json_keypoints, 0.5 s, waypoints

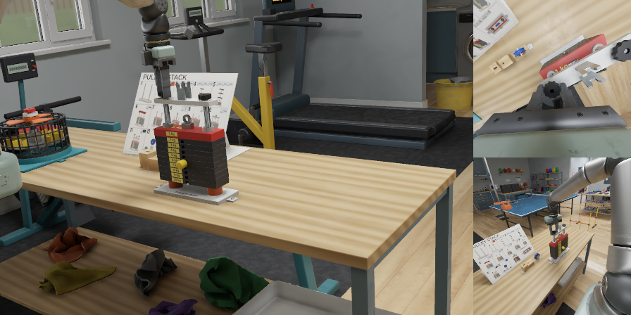R 486 -235 1058, 0 0 -100, -41 -91 0, 33. Base. Camera -536 -1310 1294, 74 61 -28, 61 -78 -9
{"arm": {"points": [485.9, -235.2, 1178.1, 497.2, -211.3, 1058.1, 475.3, -259.6, 1058.1]}, "base": [0.0, 0.0, 0.000]}

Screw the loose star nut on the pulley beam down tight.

{"arm": {"points": [486.0, -235.3, 1178.1, 505.5, -226.2, 1058.1, 466.8, -245.2, 1058.1]}, "base": [0.0, -0.2, 0.000]}
